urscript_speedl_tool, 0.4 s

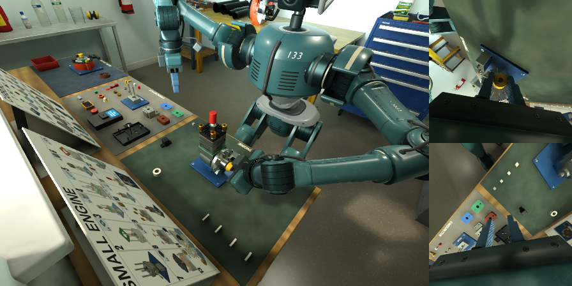R -129 342 679, 0 100 0, 26 0 -97, 30. L 65 468 411, -33 67 67, -64 36 -68, 29. Base. Camera 528, 1 67 75, 100 -2 0

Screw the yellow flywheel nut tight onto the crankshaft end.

speedl(in_tool([0.000, 0.000, 0.000, 0.00, 0.00, 0.00]), a=5) # right
rq_move(185) # right
speedl(in_tool([0.000, -0.001, -0.001, -0.45, -0.01, 0.44]), a=5) # left
rq_move(212) # left
set_base([0.000, 0.000, 0.000])
